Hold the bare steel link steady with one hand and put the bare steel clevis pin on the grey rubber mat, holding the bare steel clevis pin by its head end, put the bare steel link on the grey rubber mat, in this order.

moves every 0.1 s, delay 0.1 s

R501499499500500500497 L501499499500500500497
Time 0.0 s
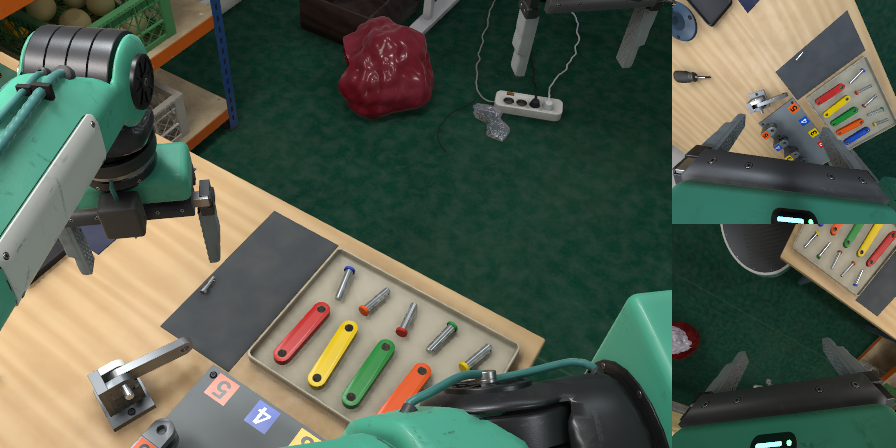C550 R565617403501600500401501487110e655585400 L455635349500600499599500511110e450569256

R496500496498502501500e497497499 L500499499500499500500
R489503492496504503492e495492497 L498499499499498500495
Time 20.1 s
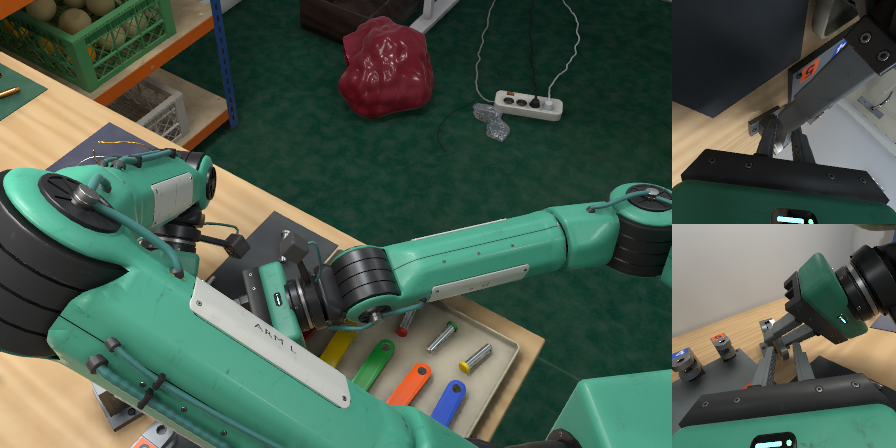C550 R457674350405514473473500596026e598670388 L447678342490552415547427450022e452590316

R526489503e521506511
R534487506500501498504e528503515 L503498501
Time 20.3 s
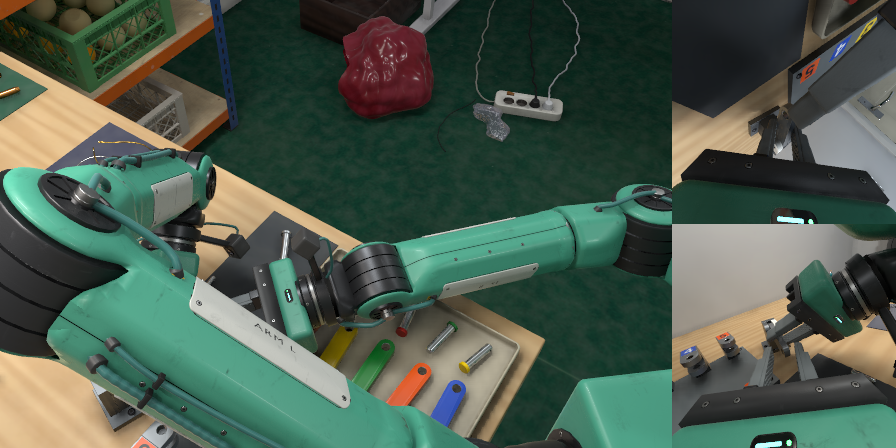C550 R461672350405514473473500596031e601672389 L447678342490552415547427450022e452590316

R540485510501501496500 L506496503
R543483512502501495505 L512493507
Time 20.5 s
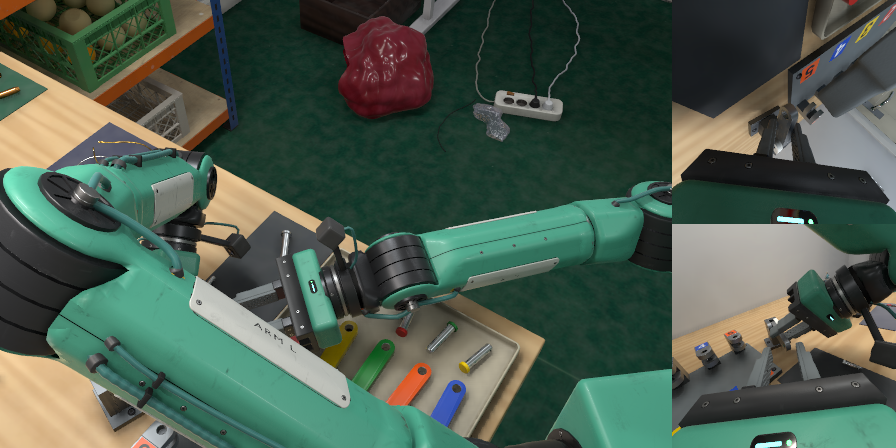C550 R468669352405516474474500596035e607673392 L447678343490552415547427450022e452590316

R544482512501502494500 L516491510
R544482512501502493505e536475518 L517493512503499502500
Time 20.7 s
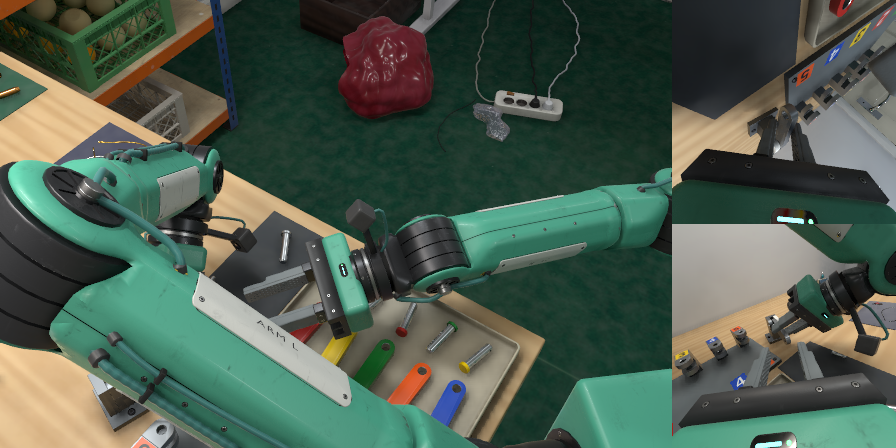C550 R478666355405520475475500597040e615671397 L450676345490552415547428449022e453589317

R543482513502501493500 L516496514508497506500
R542482512502501494504 L514499514512495509500
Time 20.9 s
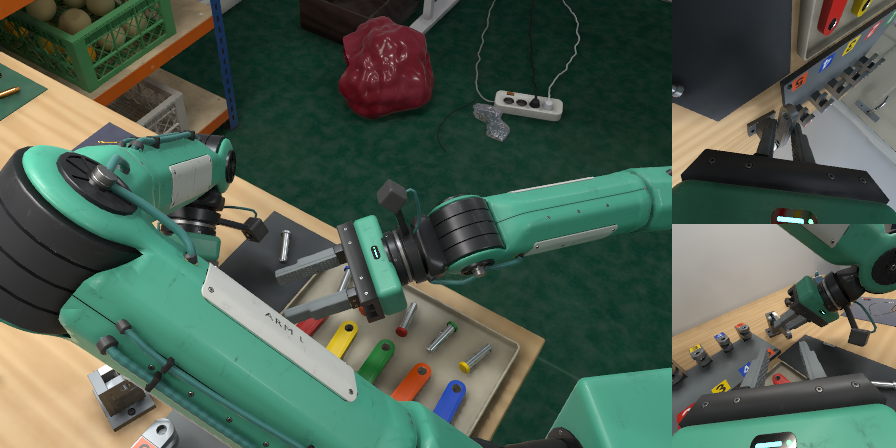C550 R487662358406525477477500597045e622667400 L453675348489555417549430448022e454588319

R540483511501501494500 L513499515513494509500
R532486509501501495500 L512499515514494510500
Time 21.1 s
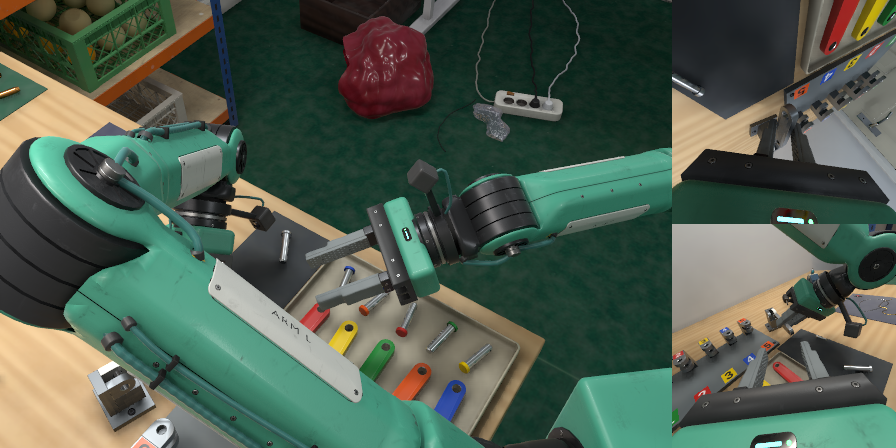C550 R496659361407530479478500597049e630662403 L456675351488562422556439444021e456586318

R522491506 L511500514514495510500e498500494
R513495503500500498500 L510500514514495510500e494503492
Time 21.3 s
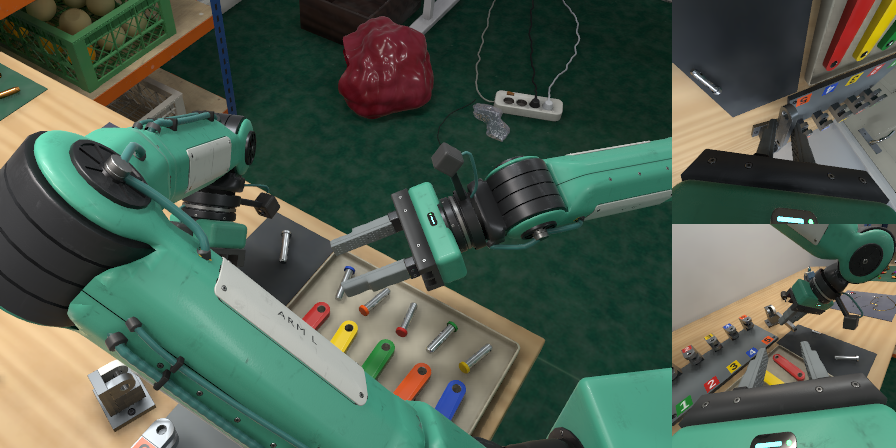C550 R502656363408533479478500598049e637657405 L458676354486568428563450440021e457584318

L509500514514494510500e496503494
L510500515514494510500e496504496
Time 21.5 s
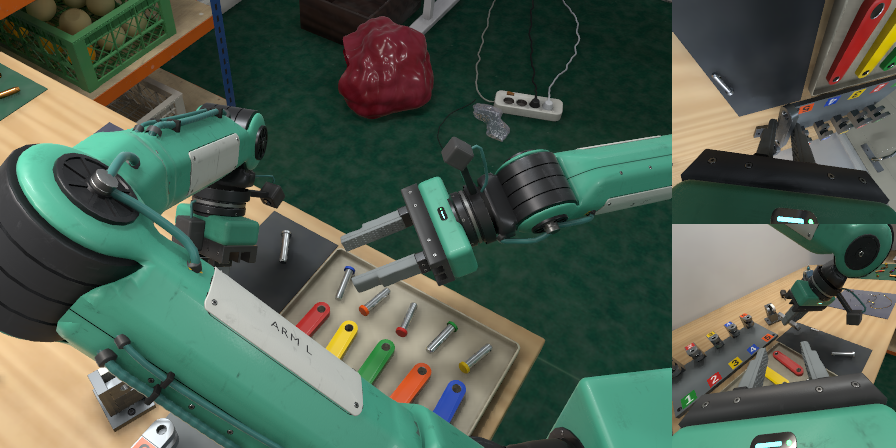C550 R504655364408534479478500598049e640656406 L460676358484574435568461438021e456585315

L511499515513494510500e497503497
L511499515514494510500e498501499
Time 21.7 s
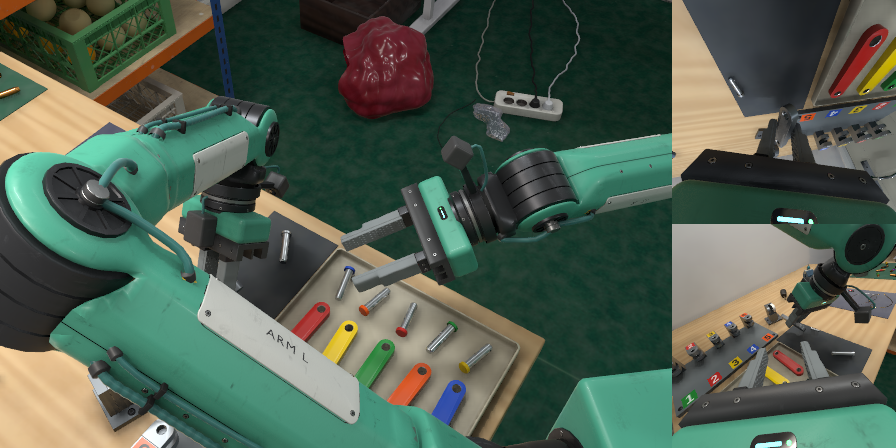C550 R504656364408534479478501598049e640655406 L462676361481579442574473438021e455585314

L511501514514495510500e496504499
L509506513512495509500e496506503
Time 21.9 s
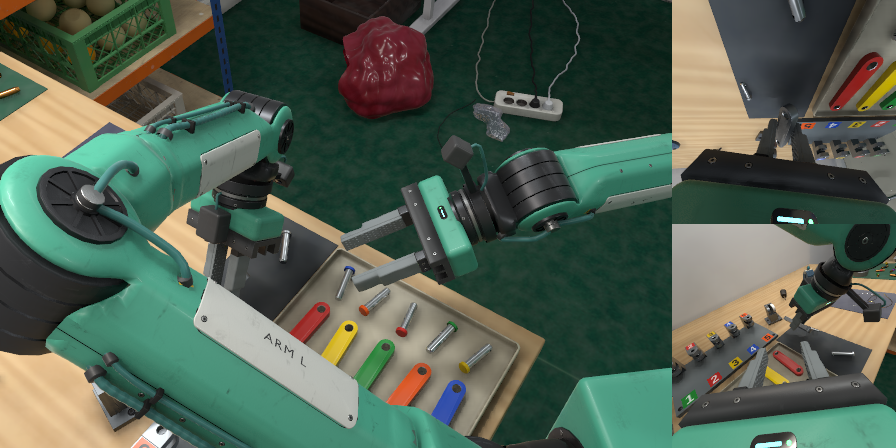C550 R504655364408534479478501598049e640655406 L464676365477583450578485439016e455585313

L507514511510496507500e496508508
L505517507507497505500e491514508
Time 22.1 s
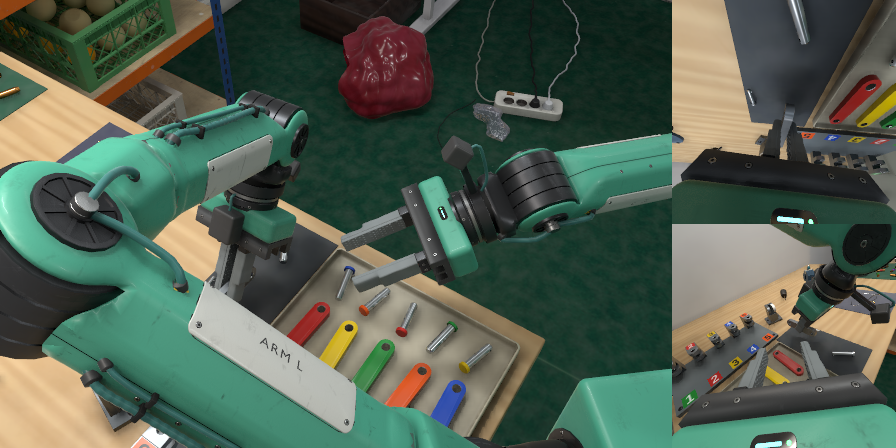C550 R504655363408534479478501598049e640655406 L466679367473586456581495441010e454586313

L503516502e489517507
L501513500
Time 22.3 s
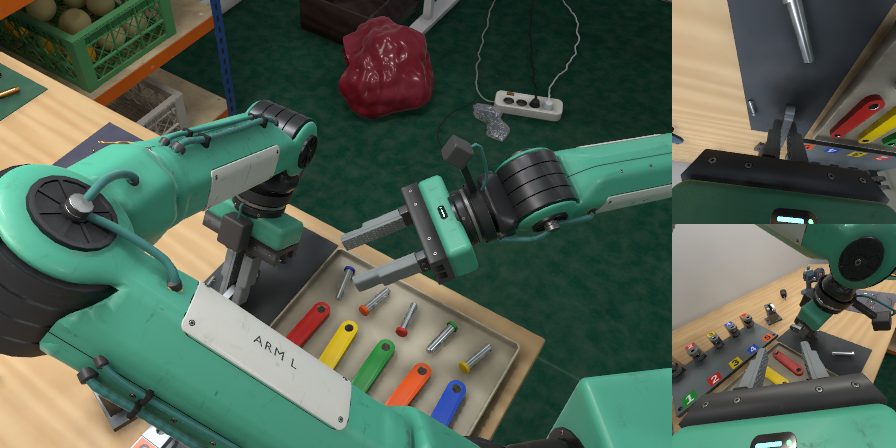C550 R504655364408534479478501598049e640655406 L467683369471587459582500443010e452589315

L501509499
L502505499
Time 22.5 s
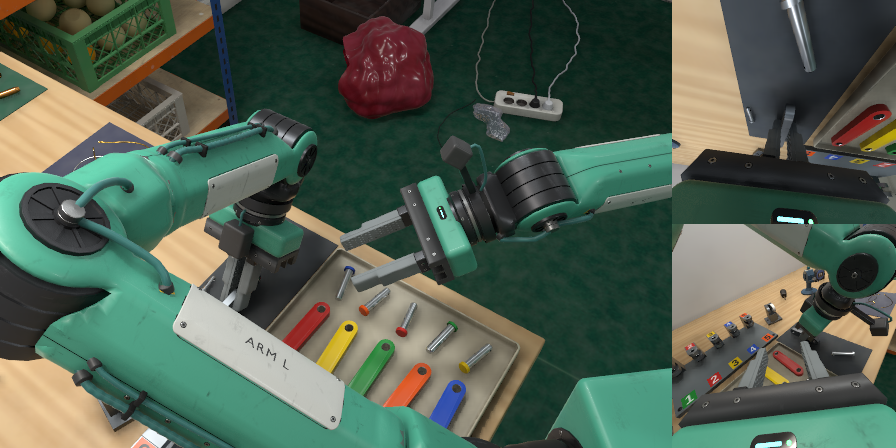C550 R504656364408534479478501598049e640655406 L467686369471587459582500443010e451592316

hold
hold
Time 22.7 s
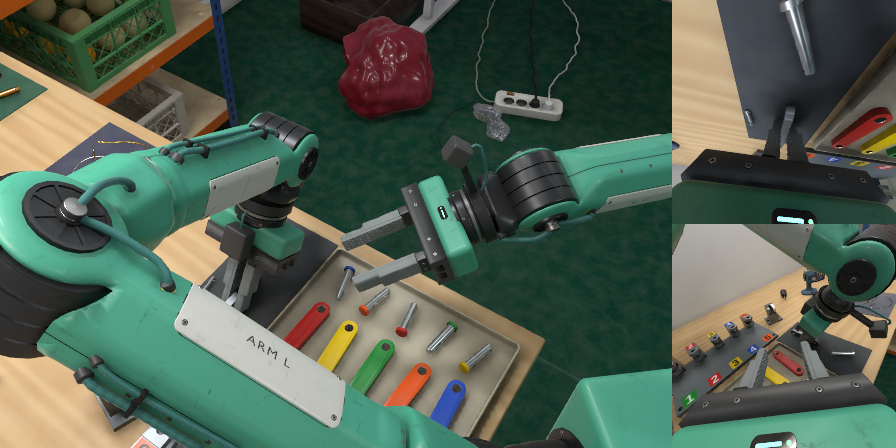C550 R504655363408534479478500598049e640655406 L467686369471587459582501443010e451592317

hold
hold
L501501499
R501499500
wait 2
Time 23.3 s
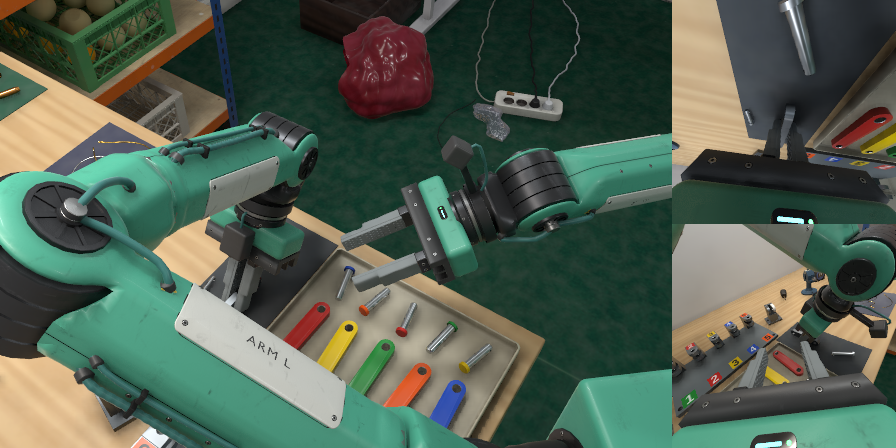C550 R504655364408534479478501598049e640655406 L467686369471587459582500443010e451592317

R501499500
hold
L501499500
hold
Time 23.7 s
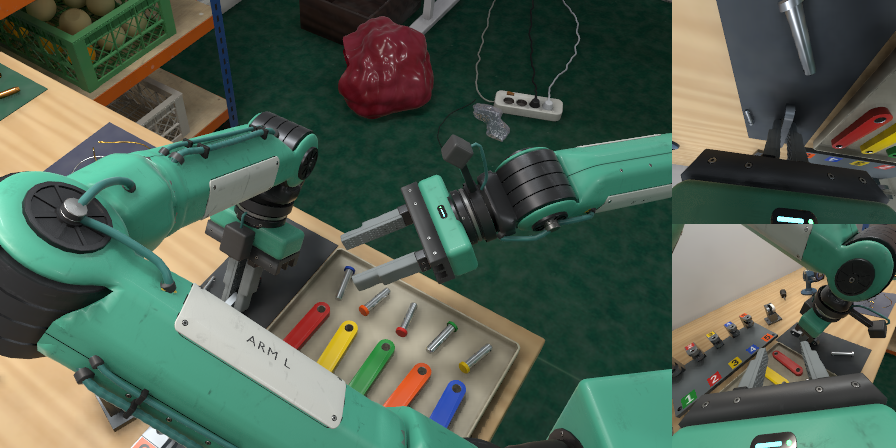C550 R504655364408534479478501598049e640655406 L467686369471587459582500443010e451592317

hold
L501499499
L501498499
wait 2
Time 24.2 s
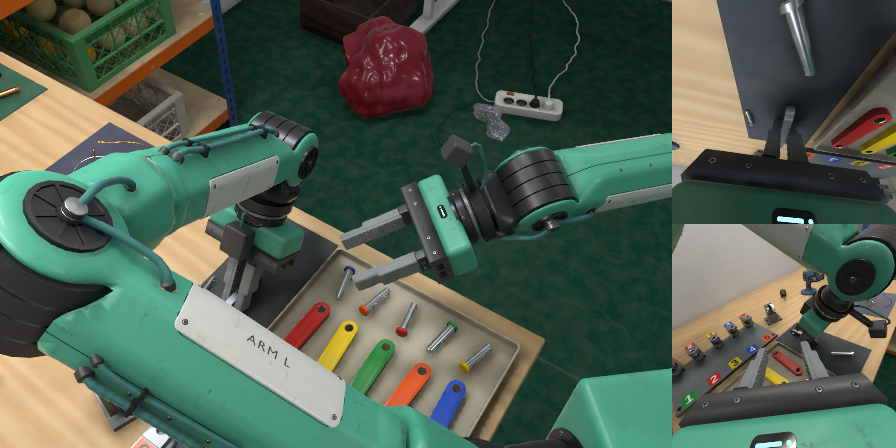C550 R504655364408534479478501598049e640655406 L467686369471587459582500443010e451592317

hold
L501499499500500500519
hold
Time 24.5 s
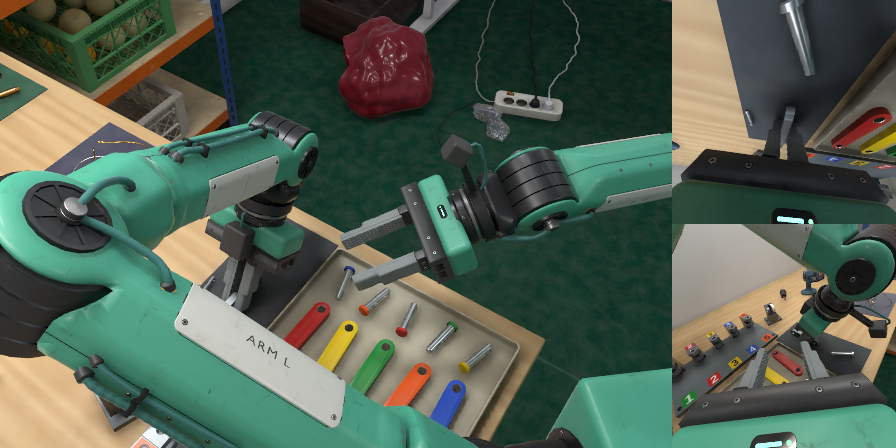C550 R504655364408534479478501598049e640655406 L467686369471587459582500443010e451592317

hold
hold
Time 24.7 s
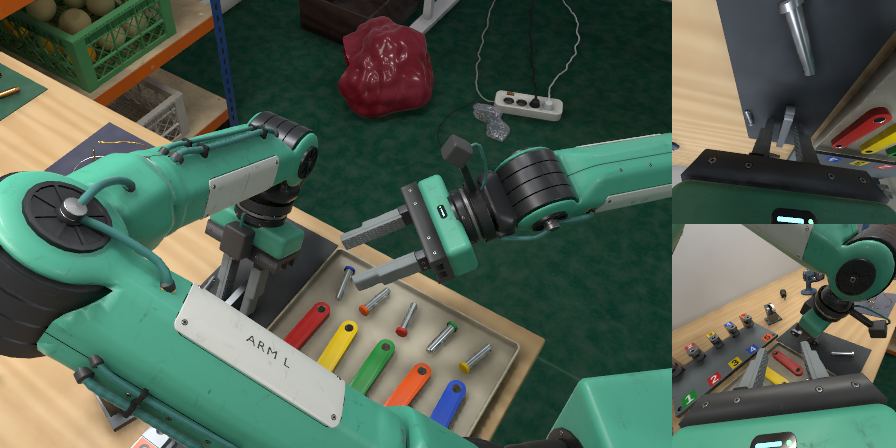C550 R504655364408534479478501598049e640655406 L467686369471587459582500443029e450592317

L501499499500500500503
L501495499
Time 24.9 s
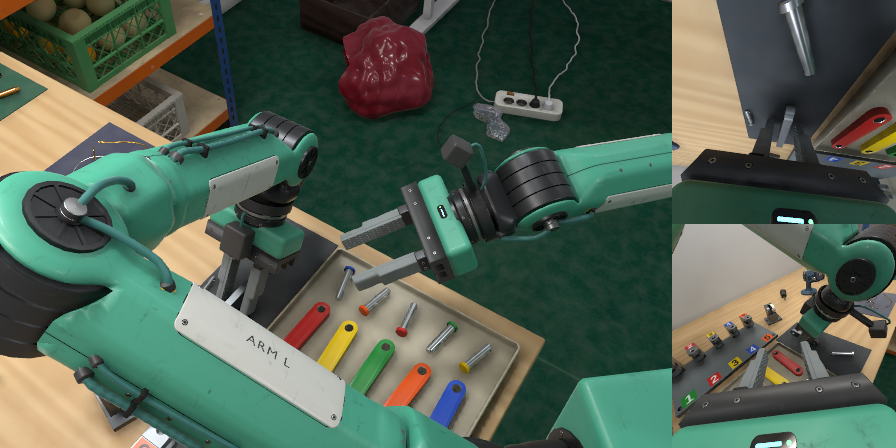C550 R504655364408534479478501598049e640655406 L467686369471587459582500443032e451592317

L501490498500500500510
L501478498
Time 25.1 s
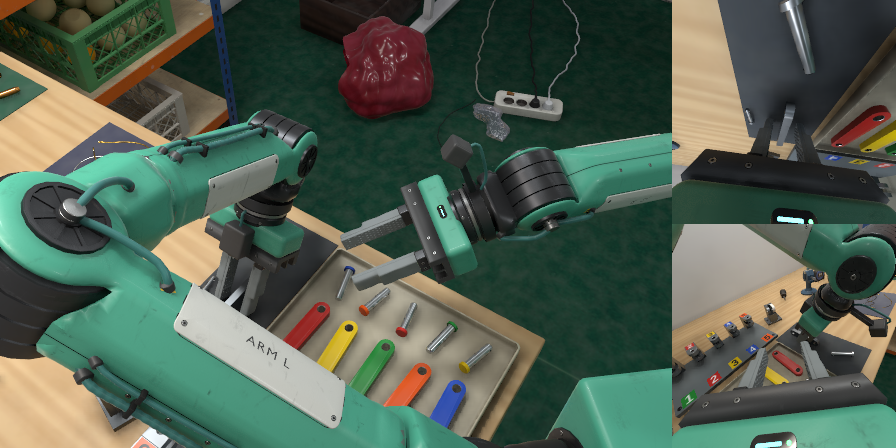C550 R504655364408534479478501598049e640655406 L467685369472587459582500443040e451592316

L501463499500500500510
L501453499
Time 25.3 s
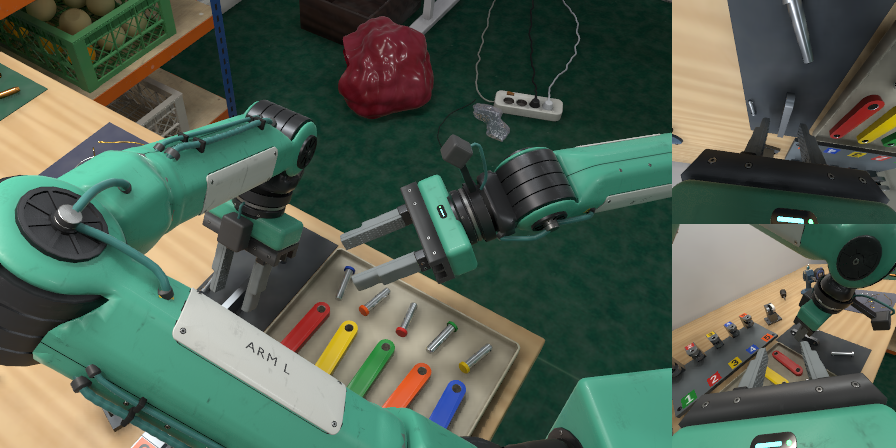C550 R504656364408534479478501598049e640655406 L467680369472587459582500443050e451591314

L501452498500500501504
L501460499
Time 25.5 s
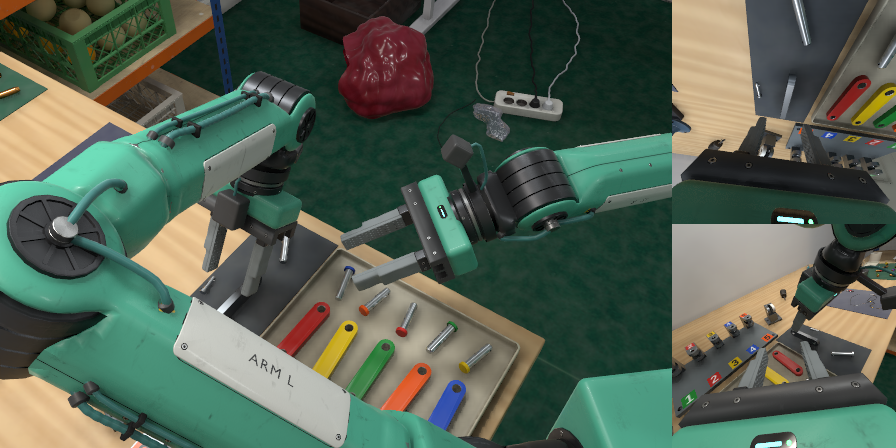C550 R504655364408534479478501598049e640655406 L467669369472587459582500443056e452588310

L501473499500500500500
L501485499
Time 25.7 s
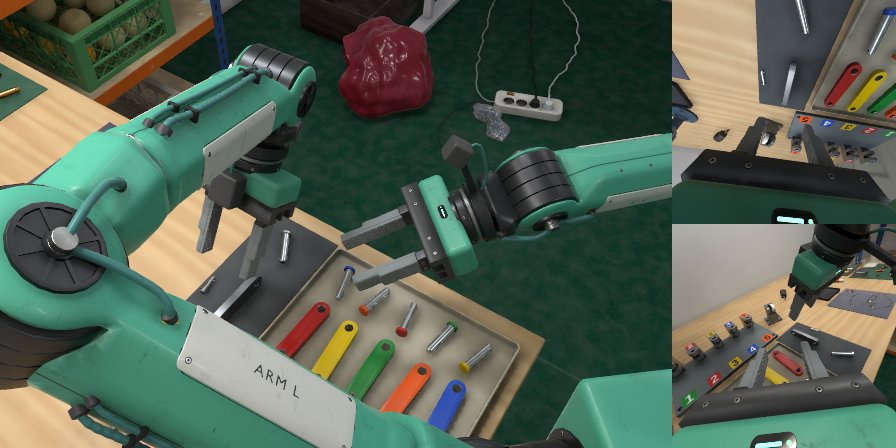C550 R504655364408534479478501598049e640655406 L467662369471587460582500443056e453585307

hold
hold
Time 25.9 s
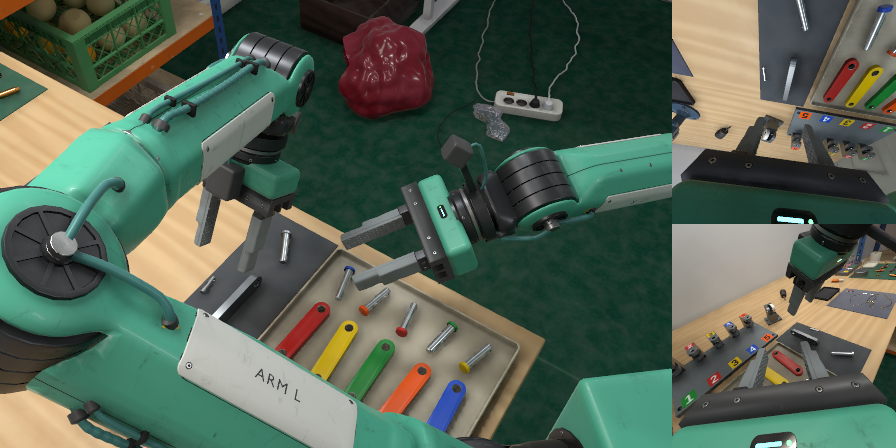C550 R504655364408534479478501598049e640655406 L467659369472587460582500443056e454584306

hold
hold
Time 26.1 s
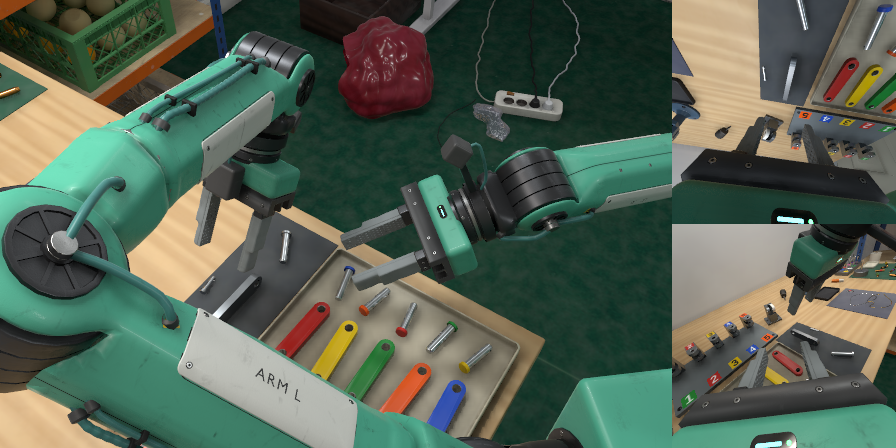C550 R504655364408534479478501598049e640655406 L467659369471587459582500443056e454584306

hold
hold
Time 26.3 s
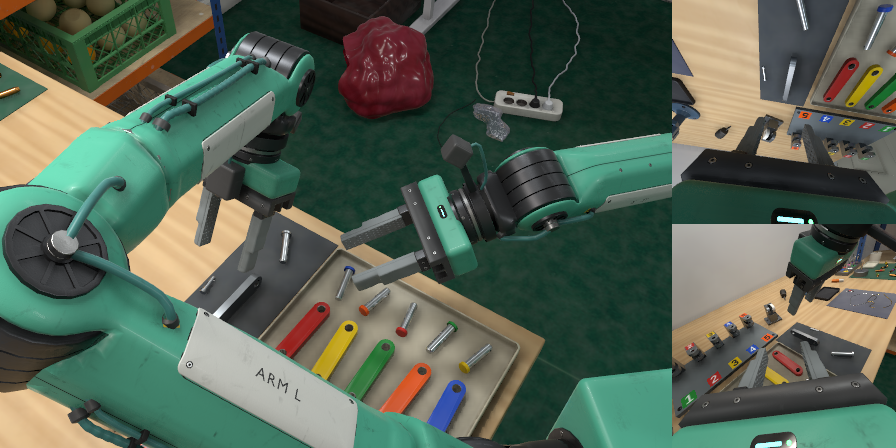C550 R504655364408534479478501598049e640655406 L467659369471587459582500443056e454584306

hold
hold
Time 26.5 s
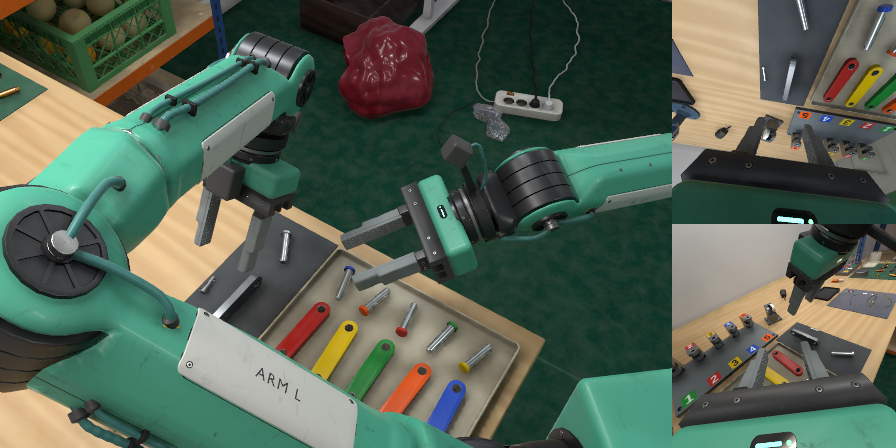C550 R504655364408534479478501598049e640655406 L467659369471587459582500443056e454584306

hold
hold
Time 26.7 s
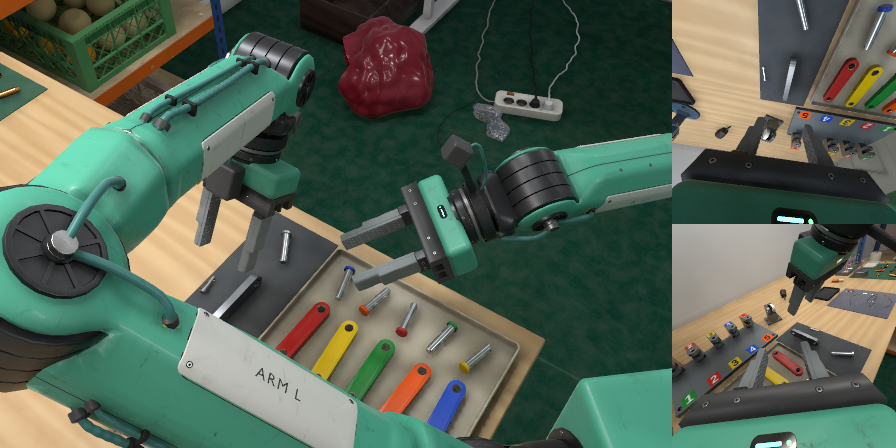C550 R504655364408534479478501598049e640655406 L467659369471587459582500443056e454584306

done
